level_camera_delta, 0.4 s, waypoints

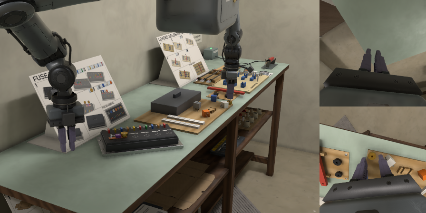R 338 592 1895, -1 100 -1, -9 -1 -100, 34. L -258 497 1091, 0 100 0, 91 0 41, 14. Base. Camera 649, 0 33 95, 100 -1 0

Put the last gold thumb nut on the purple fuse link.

R500529502501499499500 L500500500 B500500500
